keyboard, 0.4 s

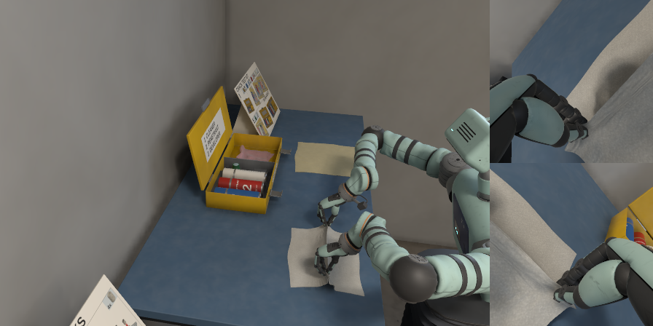R 287 896 1202, 0 100 0, -98 0 18, 0, tips 13 32 105, 18 42 105, 4 41 105. L 248 898 977, 0 100 0, 98 0 -18, 0, tips 12 -32 105, 18 -41 105, 4 -41 105. Base. Camera 946, 1 49 87, 100 -2 0

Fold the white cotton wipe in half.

R> d8 r44 s1 L> d6 r44 s1
